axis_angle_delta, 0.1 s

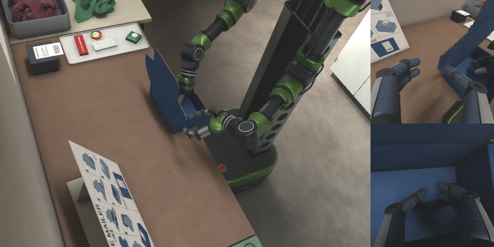R 475 -32 23, 45 -12 -89, 4 -99 15, 22, tips 0 -20 146, 12 19 147, -12 19 146. L 513 212 177, 68 -51 -53, -60 -80 -2, 47, tips 0 33 146, 12 -32 146, -12 -31 146. Base. Camera 967 818 1223, -34 -48 -81, -90 41 14

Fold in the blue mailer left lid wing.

right position: -0.2 -0.2 -1.5; rotation: -0.81 0.58 -0.03 1.5; gripper: 4.6; thumb: 0.0 -2.4 0.4; index: 0.0 0.0 0.0; middle: 0.0 0.0 0.0
left position: 1.5 -3.7 0.1; rotation: -0.34 -0.09 -0.94 6.4; gripper: 4.8; thumb: 0.0 0.0 0.0; index: 0.0 0.0 0.0; middle: 0.0 -0.1 0.0
base: 0.0 0.0 0.0
